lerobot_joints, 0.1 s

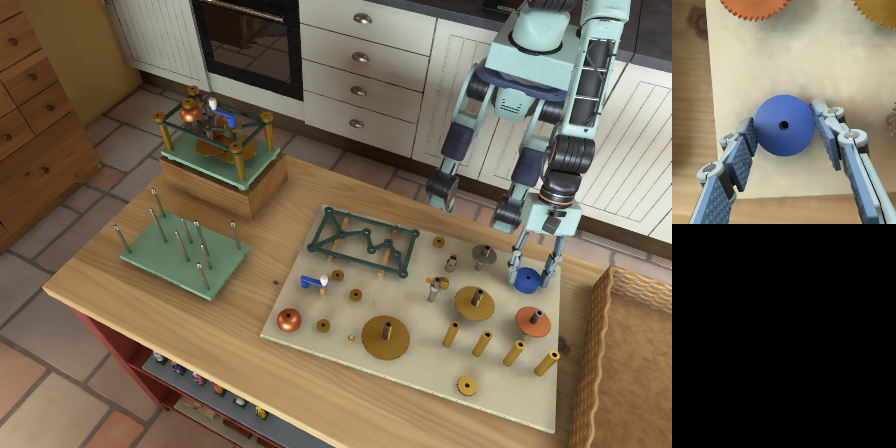R joints -20 56 -3 80 9 23 -9, 684 212 860, 34 13 -93, 34 -94 0, 55. Torso joints 402. Base. Camera 1376 108 1703, -56 -30 -77, -49 87 1
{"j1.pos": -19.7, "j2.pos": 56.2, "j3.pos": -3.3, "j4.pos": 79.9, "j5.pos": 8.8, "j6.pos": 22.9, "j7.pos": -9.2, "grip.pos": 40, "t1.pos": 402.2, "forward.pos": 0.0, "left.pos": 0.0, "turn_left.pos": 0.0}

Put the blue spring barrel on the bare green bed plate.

{"j1.pos": -19.8, "j2.pos": 54.7, "j3.pos": -3.5, "j4.pos": 80.4, "j5.pos": 8.6, "j6.pos": 23.9, "j7.pos": -9.0, "grip.pos": 33, "t1.pos": 402.2, "forward.pos": 0.0, "left.pos": 0.0, "turn_left.pos": 0.0}
